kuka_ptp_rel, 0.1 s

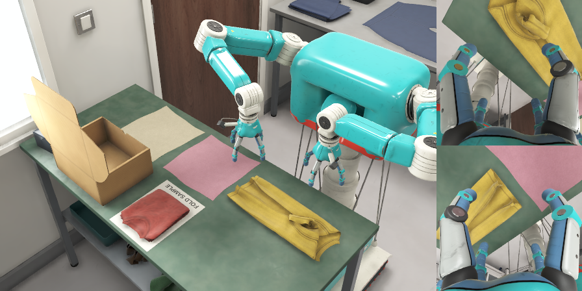R joints 106 54 -92 111 -74 75 74, 413 -146 178, 0 0 -100, -100 -2 0, 117, tips 0 -66 124, 66 0 123, 0 65 124, -63 0 126. L joints 94 48 -74 123 -81 86 95, 341 107 179, 1 0 -100, 100 1 1, 118, tips 0 66 124, 66 0 124, 0 -65 124, -65 0 124. Torso joints 412. Base. Camera 1369 677 1257, -54 -54 -64, -69 72 -3

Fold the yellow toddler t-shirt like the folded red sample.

R: PTP_REL {A1 -0.14, A2 -0.26, A3 0.02, A4 -0.80, A5 0.04, A6 0.18, A7 -0.89}
R: GRIP(100.7)
R: SET_thumb({thumb_x 0.0, thumb_y 4.4, thumb_z -0.5})
R: SET_index({index_x -4.8, index_y 0.0, index_z -0.7})
R: SET_middle({middle_x 0.0, middle_y -4.7, middle_z -0.7})
R: SET_ring({ring_x 1.2, ring_y 0.0, ring_z -0.1})
L: PTP_REL {A1 0.06, A2 -0.20, A3 -0.06, A4 -0.13, A5 0.00, A6 -0.05, A7 0.75}
L: GRIP(103.2)
L: SET_thumb({thumb_x 0.0, thumb_y -3.4, thumb_z -0.5})
L: SET_index({index_x -5.0, index_y 0.0, index_z -0.3})
L: SET_middle({middle_x 0.0, middle_y 5.5, middle_z -0.3})
L: SET_ring({ring_x 4.7, ring_y 0.0, ring_z -0.7})
